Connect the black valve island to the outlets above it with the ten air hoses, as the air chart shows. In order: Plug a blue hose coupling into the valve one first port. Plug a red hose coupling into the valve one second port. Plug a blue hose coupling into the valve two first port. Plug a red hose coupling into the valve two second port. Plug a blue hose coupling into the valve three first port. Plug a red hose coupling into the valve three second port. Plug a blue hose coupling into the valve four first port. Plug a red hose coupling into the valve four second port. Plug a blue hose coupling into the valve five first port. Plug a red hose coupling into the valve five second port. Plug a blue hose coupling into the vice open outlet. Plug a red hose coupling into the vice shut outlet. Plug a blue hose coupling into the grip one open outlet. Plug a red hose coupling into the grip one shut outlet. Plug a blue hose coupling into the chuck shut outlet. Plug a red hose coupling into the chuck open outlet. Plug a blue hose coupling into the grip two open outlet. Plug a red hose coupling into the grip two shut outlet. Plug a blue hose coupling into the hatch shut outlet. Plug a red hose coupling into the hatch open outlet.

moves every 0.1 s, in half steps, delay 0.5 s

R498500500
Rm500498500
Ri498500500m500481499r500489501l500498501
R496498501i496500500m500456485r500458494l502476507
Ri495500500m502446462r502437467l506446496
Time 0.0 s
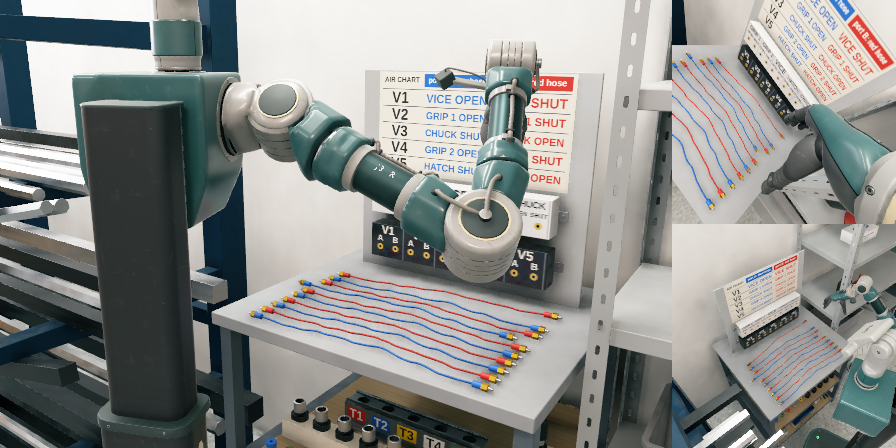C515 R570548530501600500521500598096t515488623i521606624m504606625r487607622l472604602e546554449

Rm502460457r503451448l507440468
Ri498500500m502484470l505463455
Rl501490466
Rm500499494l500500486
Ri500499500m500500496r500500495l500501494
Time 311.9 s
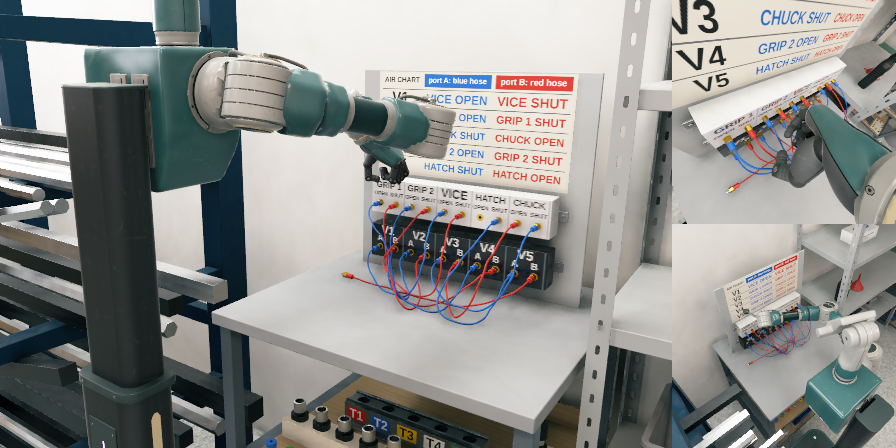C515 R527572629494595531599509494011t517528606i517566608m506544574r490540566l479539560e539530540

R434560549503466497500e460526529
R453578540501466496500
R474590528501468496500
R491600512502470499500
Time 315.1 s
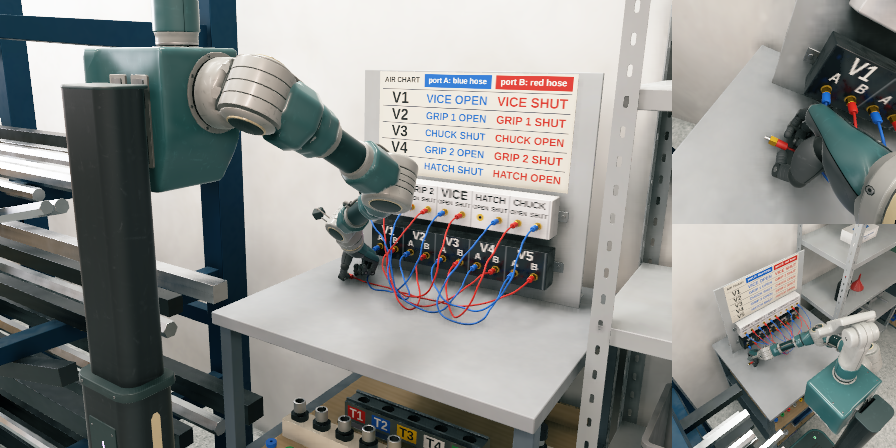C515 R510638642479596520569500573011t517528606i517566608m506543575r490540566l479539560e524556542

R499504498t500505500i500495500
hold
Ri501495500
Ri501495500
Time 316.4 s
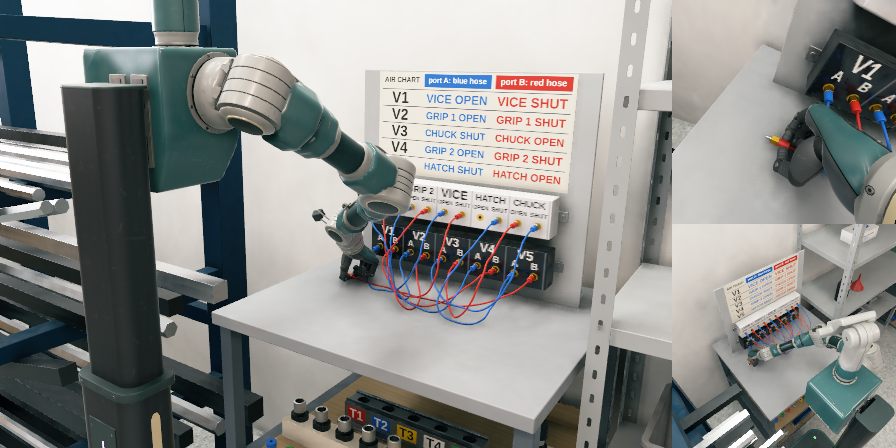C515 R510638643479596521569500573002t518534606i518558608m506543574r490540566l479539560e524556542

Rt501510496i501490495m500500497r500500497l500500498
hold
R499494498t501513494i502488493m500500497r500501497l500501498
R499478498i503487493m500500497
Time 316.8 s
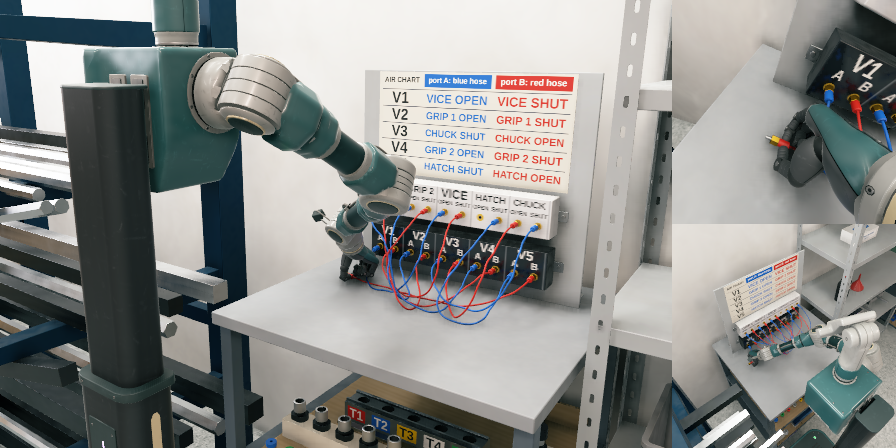C515 R510639643479596520569500573000t518535605i519556607m506544570r490540563l479539556e524556542

R498456500500504502500t501512494i502488493
R499434498500512502500t502508496i501492496m500501498r500501499l500501499e523470498
R501420494500522502500t501506497i501493497e525464498
R507408489498532501500t501507497m500501499l500501499e525464498
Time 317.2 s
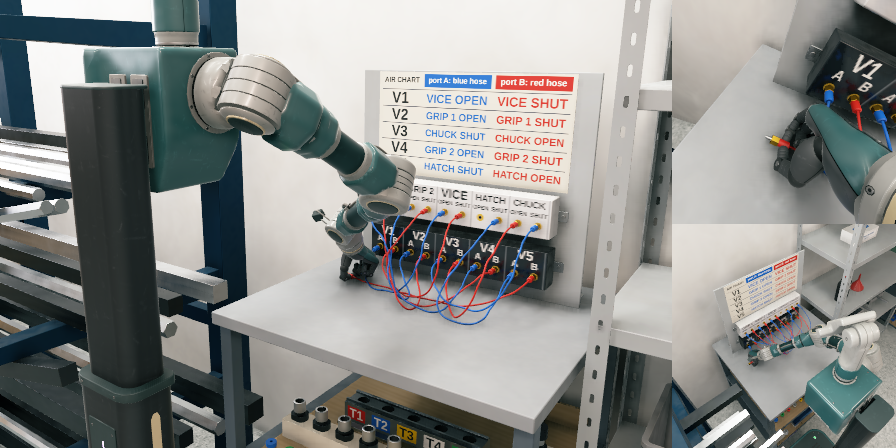C515 R510639643479596520569500573000t518535606i519556607m506544567r490540559l479539554e524556542

R513406483497536503500t501509496i501491495r499501499e526464496
R518408478497538503500t501510495i502490494
R523416473497538505500t502512494i502489493r500501499
R527424466495538505500t502513493i502487492
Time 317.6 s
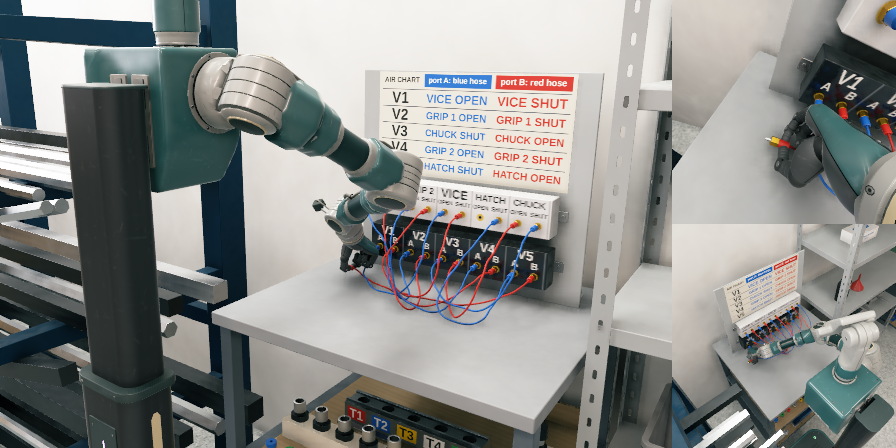C515 R510630642479595521572501570000t517535606i520556608m506544564r490541557l479540552e528553541

R535432461495538503500t503515492i502486491
R540438458497538503500t503515492i499487492e522470485
R543446453497538503500
R545452452497538503500
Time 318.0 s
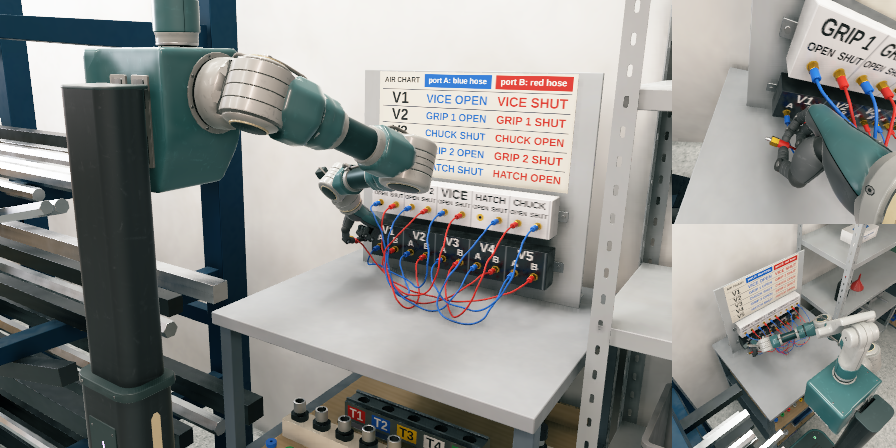C515 R514611639483595525587503549001t517535606i519556608m506545563r490542556l478541551e533545540

R548462450497538503500
R552468449495538503500
R555472448495536503500e517488473
R557476446497536503500e518488470
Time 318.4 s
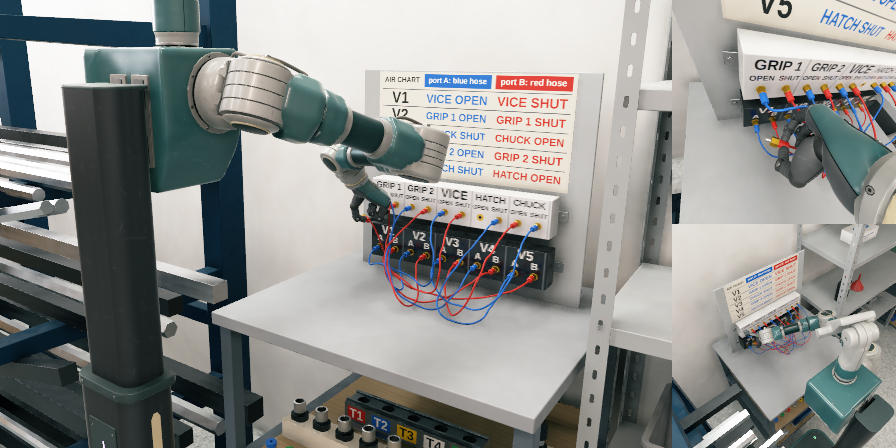C515 R521596631487595527597507523000t517535606i519555608m506545563r490543556l478541551e538540536

R559484445497538503500t502513494i502488493e517492467
R564490444497538503500t502512495i502489494e517490465
R570496446497538503500t501507497i500493496
R574502447497538503500i499493496
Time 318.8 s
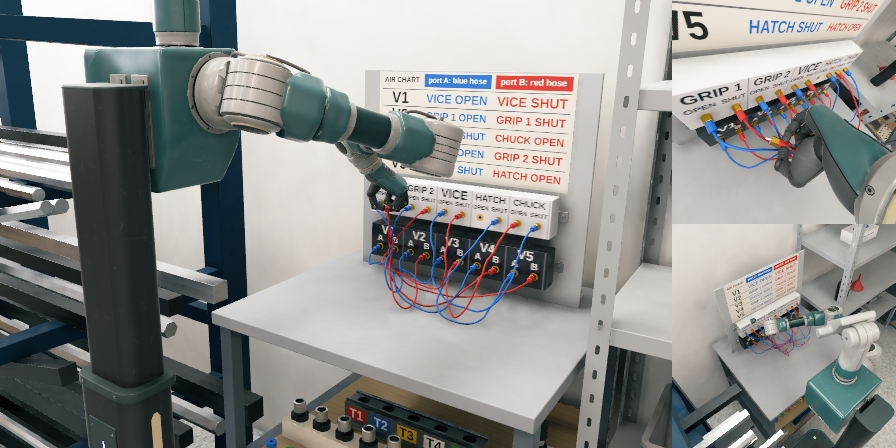C515 R533587620492595529599510494000t517535606i519555608m506545563r490543556l478541551e542537530

R577512449497534503500
R583522457496530501500
R577528472496520501500
R561526495e500500502
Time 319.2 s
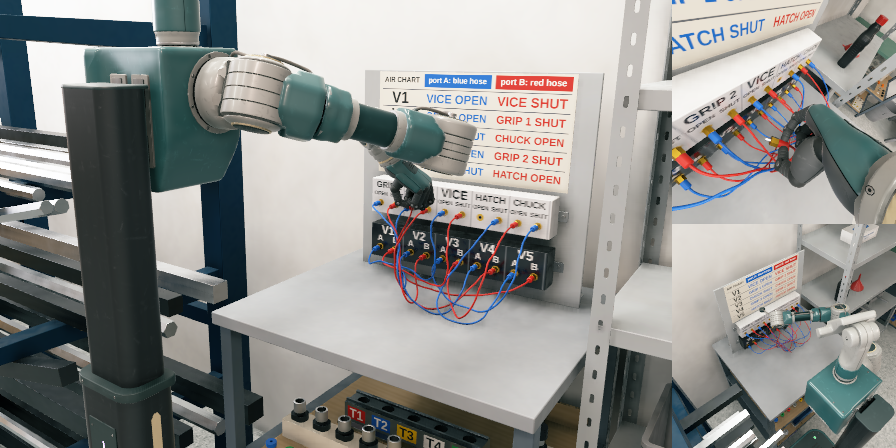C515 R547584608497596529594513467000t517535606i521555608m506545563r490543556l478541551e546534523

R537518507500502498500t501509495i501492495e498498508
R513506505t502511494i502490494
Rt502509495i502492495
R496498499t502507496i501493496
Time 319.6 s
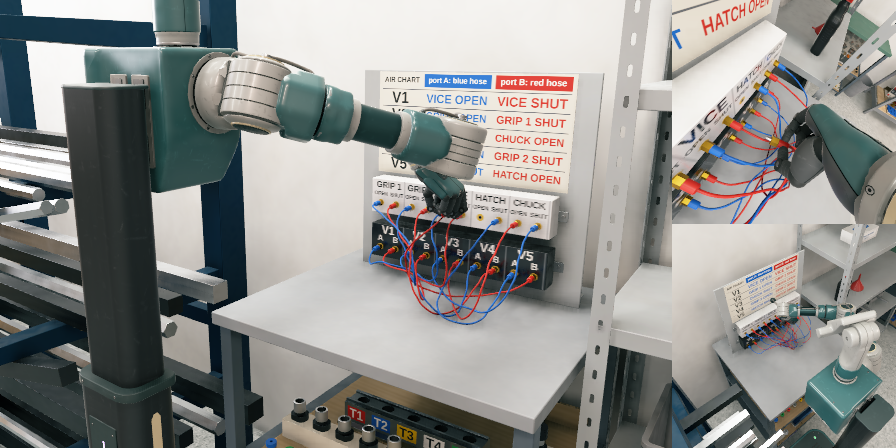C515 R564586597502596527582514444001t517534607i519556608m506545563r490543556l478541551e548535516

hold
hold
Rt501508497
hold
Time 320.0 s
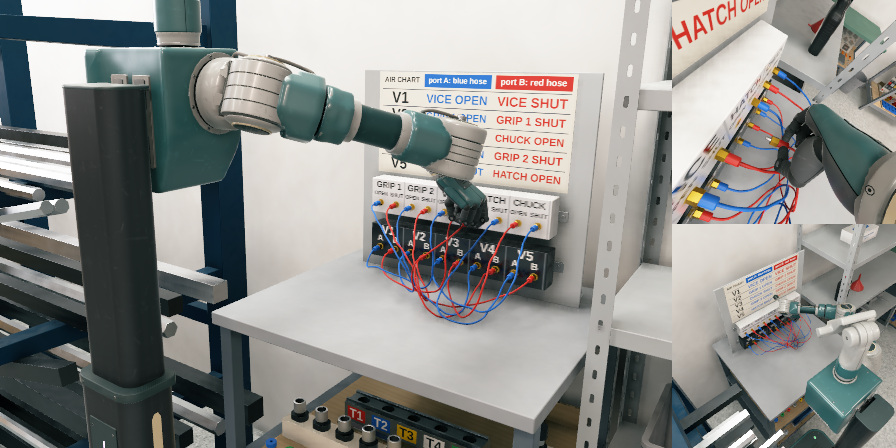C515 R574591597502597526579514441001t517535606i519556608m506545563r490543556l478541551e548535517

hold
hold
R507498512500502500500
R518498527500504500500
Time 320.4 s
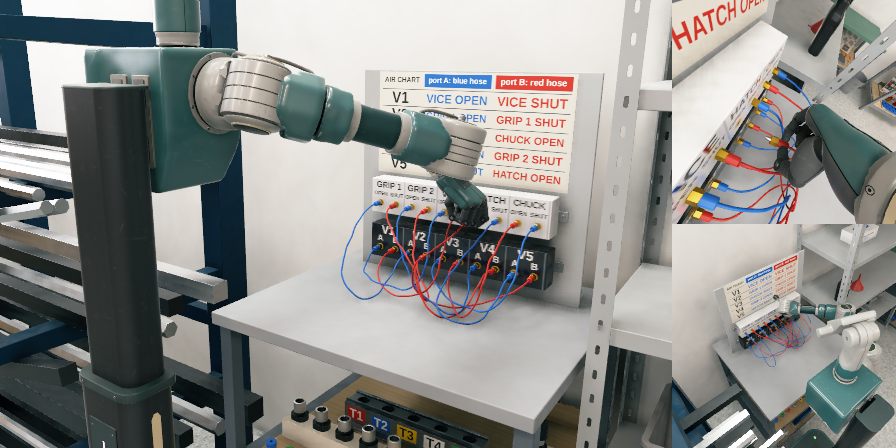C515 R574591597503597526579514441001t518534606i519555608m506545563r490543556l478541551e548535517

R522498535500504500500
R521500532500504500500
R515498522502504499500
R507496512
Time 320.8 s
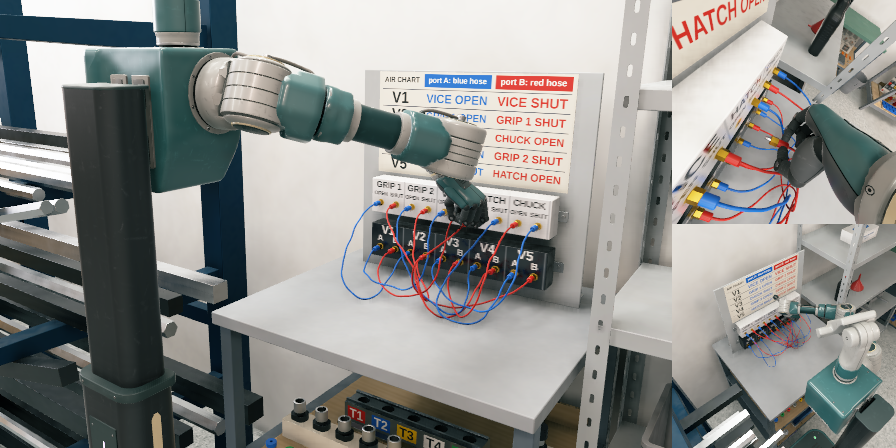C515 R574591597503597526579514441001t517534607i519555608m506545563r490543556l478541551e548535517

R503496505
R500498506
R502498507
R502498507
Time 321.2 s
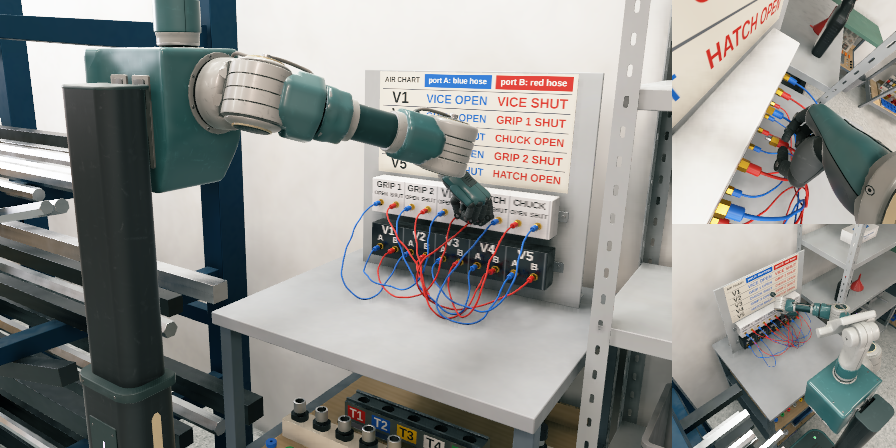C515 R579591604503597526577514438001t517534607i519555608m506545563r490543556l478541551e546535525

R500498508
R500498508t502509495i501492496
Rt502511494i501491495
Rt503512494i502489494
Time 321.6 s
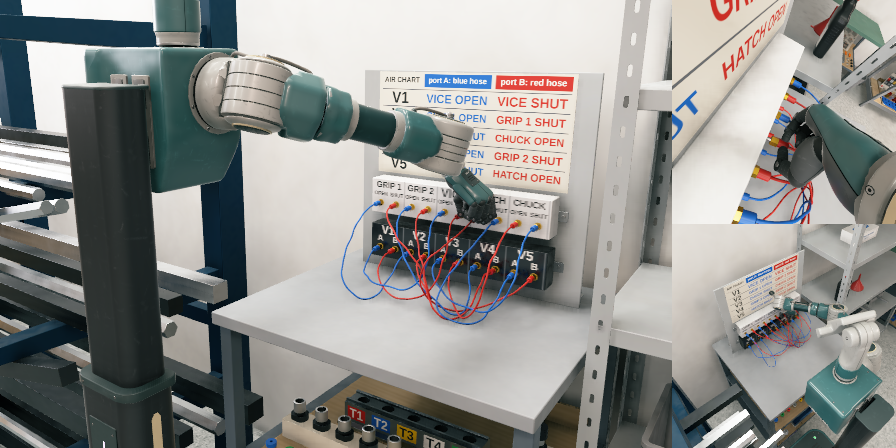C515 R581591606503596527577515438001t517534607i519555608m506545563r490543556l478541551e545535527

R499498504t503513493i503488493
Rt503514492i503487492
Rt503515492i503486492
hold
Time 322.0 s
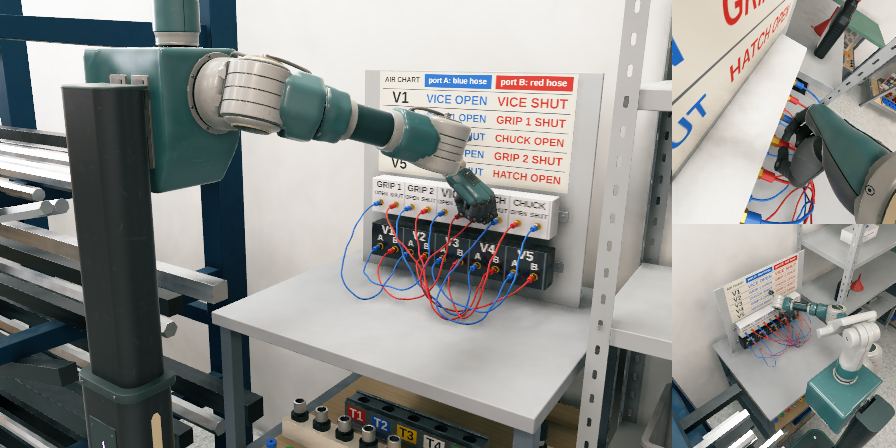C515 R581591607503596526577514437001t517535606i519556608m506545563r490543556l478541551e544535529

Rt504517490i504484490
R500498506t505523486i505479485
Rt505523485i505479484
R502498509i505478484
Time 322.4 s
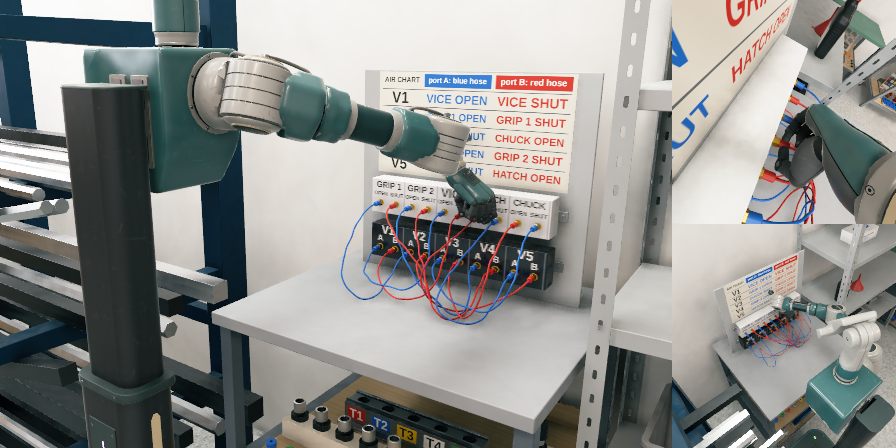C515 R581591607503596527577514438000t517535606i519556608m506545563r490543556l478541551e544535529

R503498511
R505496514
R504496516
R504496517
R504496517
